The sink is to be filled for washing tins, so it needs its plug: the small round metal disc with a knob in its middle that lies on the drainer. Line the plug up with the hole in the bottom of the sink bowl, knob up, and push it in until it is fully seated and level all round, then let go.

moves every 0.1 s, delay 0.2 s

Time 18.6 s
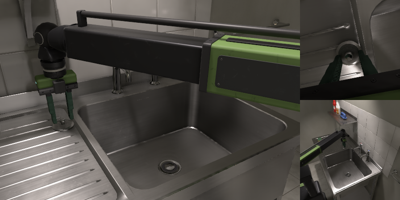C527 R429610431500600500587500549041e451543418

hold
hold
hold
hold
hold
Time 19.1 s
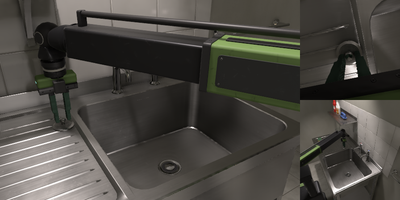C527 R429610431500600500587500549020e451543418

hold
R500499500
R500494500500500500504e499494501
R500487500e499487501
R500480500e499480501
R500480500e499480501
R500486500e499486501
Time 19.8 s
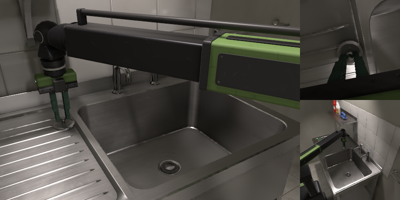C527 R429608431500600500587500549019e451541418

hold
hold
hold
R503499502502500503500
